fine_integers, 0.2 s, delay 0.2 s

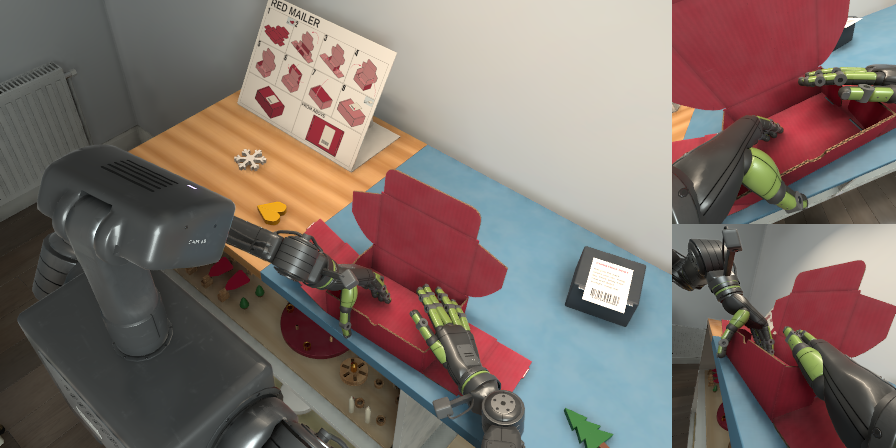R 457 -111 885, 5 72 -69, 58 54 61, 28, tips 55 104 75, 27 144 97, 5 150 107, -17 145 98, -40 122 86. L 440 4 886, -4 -36 -93, -100 -1 5, 96, tips 16 9 123, 21 -106 124, 4 -107 125, -12 -107 122, -28 -103 103. Base. Camera -141 -454 1893, 51 47 -72, 68 -74 0
45683,-11097,88459,-8468,-25820,-11300,2788,5523,10376,7487,2652,14375,9662,454,14953,10688,-1746,14460,9754,-4014,12191,8555,44007,445,88571,20257,-19812,3220,9600,1565,887,12268,2079,-10572,12383,369,-10657,12498,-1248,-10685,12157,-2795,-10314,10293,0,0,0

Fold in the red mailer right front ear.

46585,-11438,86808,-8075,-27731,-11346,2829,5543,10334,7481,2646,14352,9629,454,15314,10221,-1740,14473,9739,-4114,12056,8765,43889,534,87932,20141,-19603,2916,9600,1515,781,12339,2080,-10575,12381,337,-10720,12546,-1540,-10397,12186,-2791,-10413,10184,1,2,2
